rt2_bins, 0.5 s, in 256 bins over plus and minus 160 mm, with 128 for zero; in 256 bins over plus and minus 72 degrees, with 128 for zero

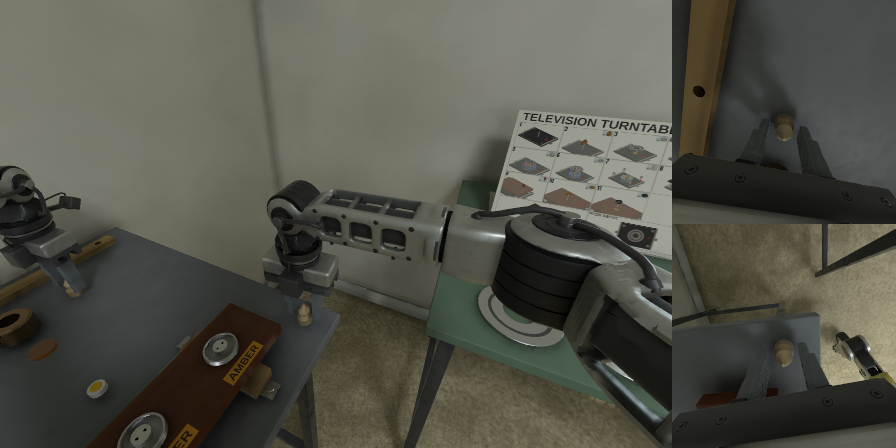R 458 99 830, 0 0 -100, -23 -97 0, 36. L 474 572 830, 0 0 -100, -20 -98 0, 36. Base. Head 6 34. Camera 128 9 1239, 82 9 -56, 10 -99 0

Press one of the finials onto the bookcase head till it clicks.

0 128 128 127 128 128 129 254 128 128 127 128 128 128 255 128 128 128 128 128
